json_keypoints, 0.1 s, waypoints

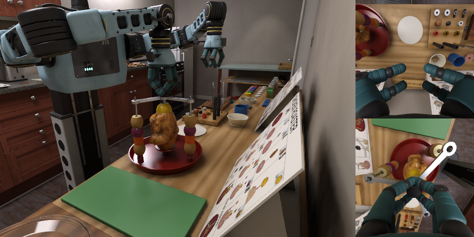R 406 41 1049, 0 0 -100, -95 -31 0, 0, tips 20 -3 130, 19 3 131, -19 9 131, -19 -12 130. L 438 330 1091, 0 -1 -100, -13 99 -1, 28, tips 19 22 109, 19 -22 109, -19 -22 109, -19 22 109. Base. Camera 856 -477 1197, -57 75 -34, 80 60 -2
{"right": {"points": [405.3, 41.2, 1169.1, 415.3, 43.8, 1049.1, 396.4, 37.5, 1049.1], "thumb": [19.9, -3.2, 130.2], "index": [18.6, 3.5, 130.6], "middle": [-18.6, 8.6, 131.4], "ring": [-18.6, -12.1, 129.5]}, "left": {"points": [437.8, 330.8, 1211.1, 434.7, 353.8, 1091.0, 441.0, 306.4, 1091.3], "thumb": [18.5, 22.1, 109.0], "index": [18.6, -21.9, 108.7], "middle": [-18.6, -21.8, 109.0], "ring": [-18.6, 21.9, 109.0]}, "base": [0.0, 0.0, 0.000]}

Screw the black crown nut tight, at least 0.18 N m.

{"right": {"points": [407.3, 41.0, 1169.8, 415.2, 33.6, 1049.9, 400.2, 46.8, 1049.7], "thumb": [18.9, 10.4, 122.1], "index": [18.6, -18.7, 116.7], "middle": [-18.6, -15.4, 117.5], "ring": [-18.6, 7.5, 119.7]}, "left": {"points": [438.7, 330.0, 1210.8, 435.2, 353.8, 1090.7, 442.0, 305.3, 1090.9], "thumb": [18.5, 22.2, 108.4], "index": [18.6, -22.4, 108.7], "middle": [-18.6, -22.4, 108.3], "ring": [-18.6, 22.6, 108.3]}, "base": [0.1, -0.3, 0.000]}
